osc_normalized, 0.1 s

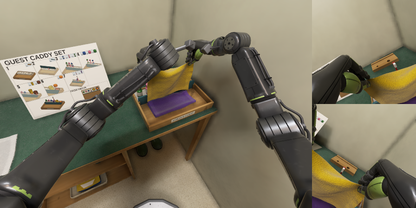R 688 -155 247, 25 27 -93, 83 43 35, 1, tips 15 35 125, 20 51 126, 4 51 126, -13 46 122, -28 49 109. L 614 14 263, 36 2 -93, -84 -43 -33, 1, tips 16 -38 126, 22 -54 127, 4 -53 126, -13 -47 122, -27 -49 109. Base. Head 0 48. Camera 104 -1 600, 67 0 -75, 0 -100 0

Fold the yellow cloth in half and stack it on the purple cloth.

[0.000, 0.000, 0.033, 0.007, -0.012, 0.000, 1.00, 0.000, 0.000, 0.000, 0.000, 0.000, 0.000, 0.000, 0.000, 0.000, 0.000, 0.000, 0.000, 0.000, 0.000, 0.000, -0.005, 0.001, 0.036, 0.003, -0.008, 0.000, 1.00, 0.000, 0.000, 0.000, 0.000, 0.000, 0.000, 0.000, 0.000, 0.000, 0.000, 0.000, 0.000, 0.000, 0.000, 0.000, 0.000, 0.000, 0.000, 0.000, 0.000]
